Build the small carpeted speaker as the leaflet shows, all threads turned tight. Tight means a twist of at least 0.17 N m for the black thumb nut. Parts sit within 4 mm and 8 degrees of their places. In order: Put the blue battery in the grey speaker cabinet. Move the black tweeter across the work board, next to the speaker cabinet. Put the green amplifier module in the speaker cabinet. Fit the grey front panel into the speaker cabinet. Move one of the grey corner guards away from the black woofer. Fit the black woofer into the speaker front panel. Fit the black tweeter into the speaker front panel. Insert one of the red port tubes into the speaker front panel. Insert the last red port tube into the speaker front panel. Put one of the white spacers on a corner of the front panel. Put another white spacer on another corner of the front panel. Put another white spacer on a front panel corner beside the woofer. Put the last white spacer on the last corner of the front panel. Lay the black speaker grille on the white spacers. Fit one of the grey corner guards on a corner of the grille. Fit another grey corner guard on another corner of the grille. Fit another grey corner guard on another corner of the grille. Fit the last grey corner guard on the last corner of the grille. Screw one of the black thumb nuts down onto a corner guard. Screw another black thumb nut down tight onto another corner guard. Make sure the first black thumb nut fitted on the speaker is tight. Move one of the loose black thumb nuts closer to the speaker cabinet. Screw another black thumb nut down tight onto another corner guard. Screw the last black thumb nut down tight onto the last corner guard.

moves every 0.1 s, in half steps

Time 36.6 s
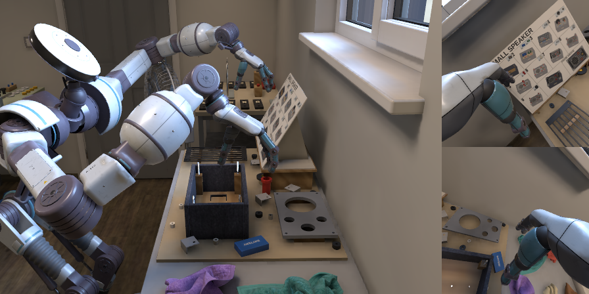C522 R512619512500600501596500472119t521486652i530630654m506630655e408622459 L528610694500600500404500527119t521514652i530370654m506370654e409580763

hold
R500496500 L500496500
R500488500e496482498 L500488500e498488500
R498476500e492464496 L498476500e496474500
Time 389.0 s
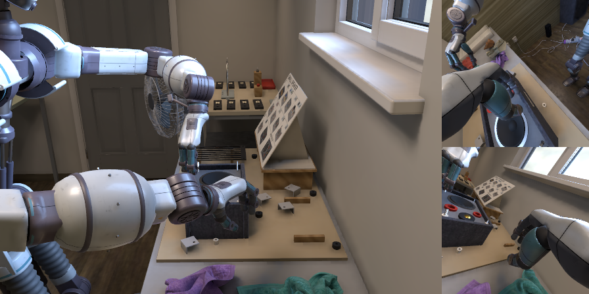C522 R507641478532588534560453565040t521527653i533588655m509588655e383582381 L468641560503599516514484598030t521467654i534417655m509417655e430578676

L414530532484522504500
L438558532484520506500
L471574526486518507500
L495580519488516505500
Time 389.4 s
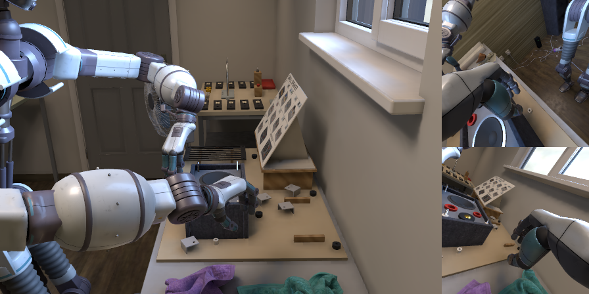C522 R507641478532588534560453565040t521527653i533588655m509588655e383582381 L457653566502600504529495596030t521467654i534417655m509417655e419585686

L507580512491514504500
L512574509493510502500e498530493
L509548504498506501500
L505520503
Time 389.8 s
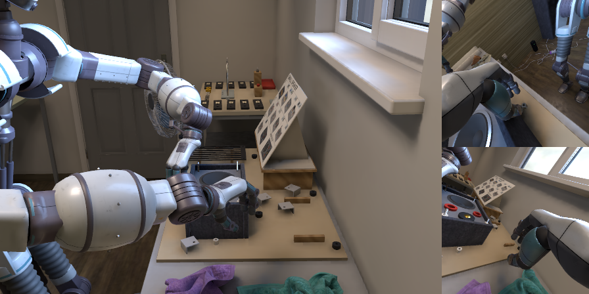C522 R507641478532588534560453565040t521527653i533588655m509588655e383582381 L459666567500600500535500594030t521467654i534417655m509417655e418592685

L502504500500500500500
hold
hold
hold
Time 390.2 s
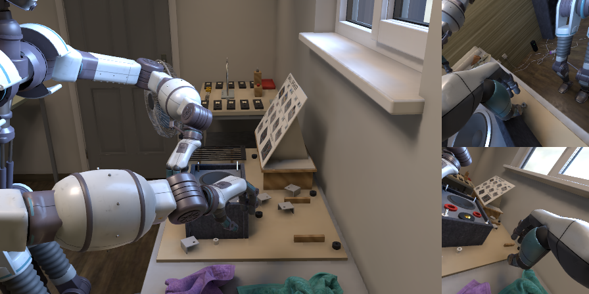C522 R507641478532588534560453565040t521527653i533588655m509588655e383582381 L459666567500600500535500594030t521467654i534417655m509417655e418592685

L498520500500502500500
L498538500
L498550500
L500546500
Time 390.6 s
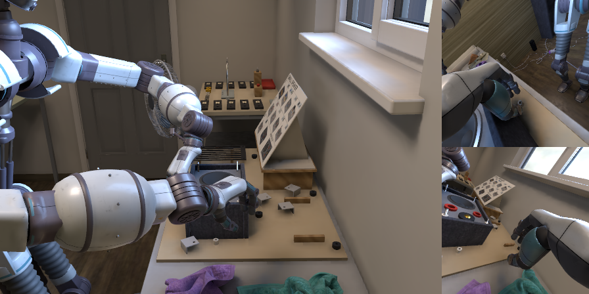C522 R507641478532588534560453565040t521527653i533588655m509588655e383582381 L459674567500600500536500593030t521467654i534417655m509417655e418595684

L498546500
L500538500
L500524500
hold
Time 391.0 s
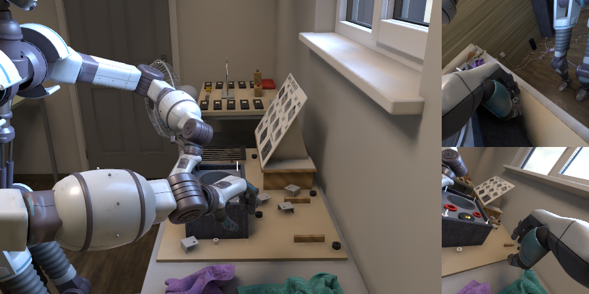C522 R507641478532588534560453565040t521527653i533588655m509588655e383582381 L459680567500600500536500593030t522467654i534417655m509417655e417599682

hold
hold
L500502500t499496500i500502500m500502500
L500500500t499493500i500505500m500505500
L500498500m500505500
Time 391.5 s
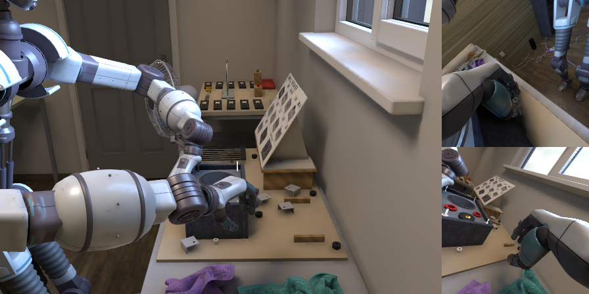C522 R507641478532588534560453565040t521527653i533588655m509588655e383582381 L459680567500600501536499593027t522466654i534419655m509419655e417599682

Lt500492499i500505500m500505500
Lt500494500i500505500m500505500
Lt500495500i500505500m500505500
Lt500496500i500505500m500506500
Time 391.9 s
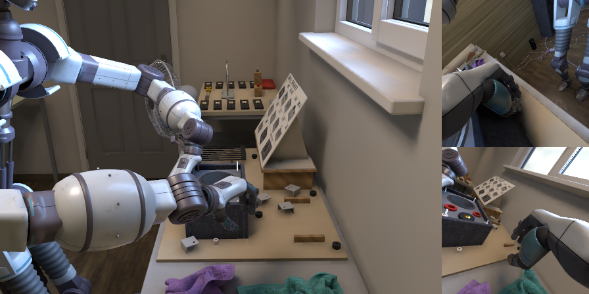C522 R507641478532588534560453565040t521527653i533588655m509588655e383582381 L459680567500600500536500593012t521458654i534425655m509425655e417599683

Lt500495500i500506500m500506500
Lt500495500i500506500m500506500
Lt500500499i499506500m500500499
L498496500t500495498i499502499m500502498
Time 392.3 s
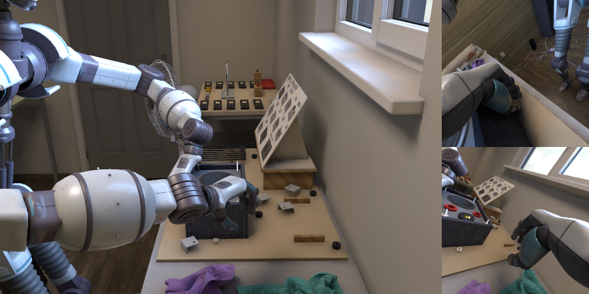C522 R507641478532588534560453565040t521527653i533588655m509588655e383582381 L459680567500600500536500593006t521456654i534431655m509429655e417599683

L496476501t501491497i499502498m499504498e500482506
L491450502t501490497e499472512
L472432512i499503498m499505498e485464527
L453428523i499504499e470464538
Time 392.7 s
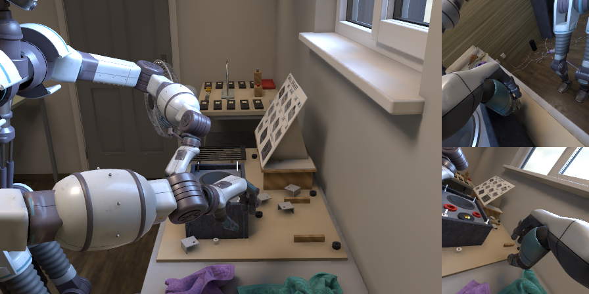C522 R507641478532588534560453565040t521527653i533588655m509588655e383582381 L456671568500600500536500593004t522454653i534430654m509429655e416594686

L469410540m500505498e462454544
L497396553t501491498i499505499e465446543
L528398561t501490497m500505498e473448534
L553410561501498502500t501489497i499506498m500506498e486458521
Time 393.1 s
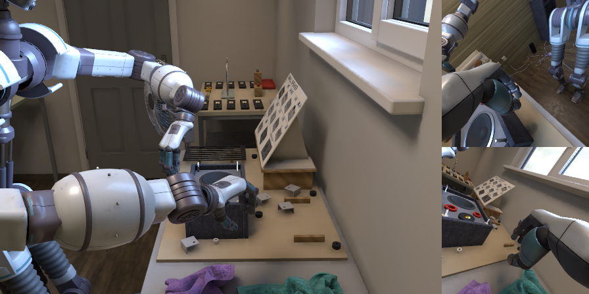C522 R507641478532588534560453565040t521527653i533588655m509588655e383582381 L454651578501600500535500593004t522454653i534430655m509429655e409583694

L579430555e505470503
L592456544e521482489
L578490526
L553512511
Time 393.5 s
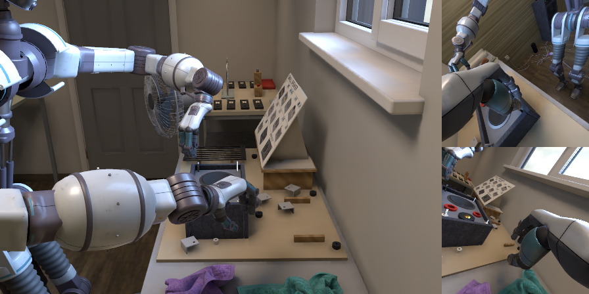C522 R507641478532588534560453565040t521527653i533588655m509588655e383582381 L469640587500600500535500594004t522454653i534430655m509430655e411579694

L528518503
L512508501t500493498i499504499m500504498
hold
hold
